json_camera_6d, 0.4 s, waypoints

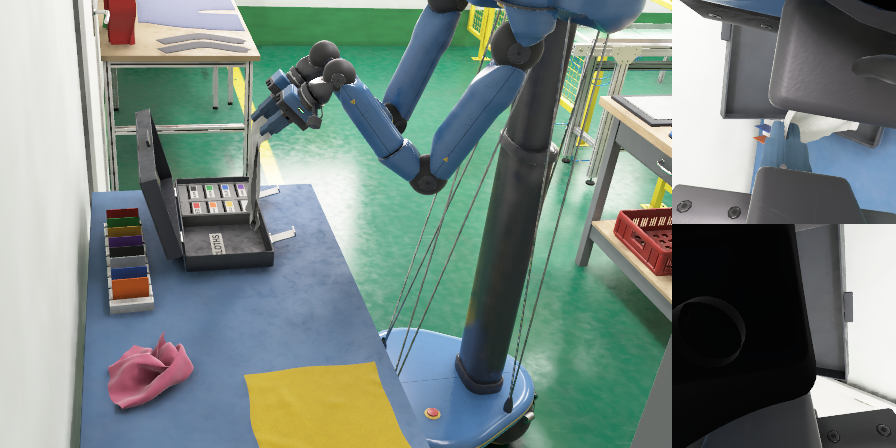R -193 -263 1963, -74 64 18, -63 -58 -51, 4. L -165 -220 1880, -77 53 35, 63 58 52, 2. Base. Camera 1102, 8 -86 -50
{"right": {"position": [-0.193, -0.263, 1.963], "rotation": [0.222, 0.497, -0.839, -0.631, -0.582, -0.512], "gripper": 0.004}, "left": {"position": [-0.165, -0.220, 1.880], "rotation": [-0.066, -0.621, 0.781, 0.629, 0.582, 0.516], "gripper": 0.002}, "base": [0.000, 0.000, 0.000]}

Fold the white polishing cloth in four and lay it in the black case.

{"right": {"position": [-0.192, -0.262, 1.961], "rotation": [0.222, 0.499, -0.838, -0.630, -0.582, -0.514], "gripper": 0.002}, "left": {"position": [-0.164, -0.220, 1.878], "rotation": [-0.066, -0.623, 0.780, 0.629, 0.581, 0.517], "gripper": 0.001}, "base": [0.000, 0.000, 0.000]}
